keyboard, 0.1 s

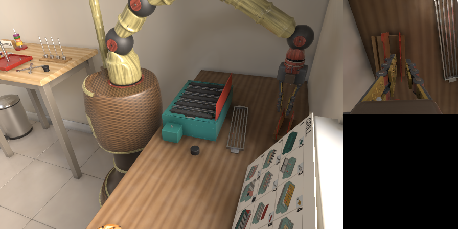R 409 557 845, 0 100 1, -86 -1 51, 19. Base. Camera 1458, -3 55 83, 100 6 0

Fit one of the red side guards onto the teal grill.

> f7
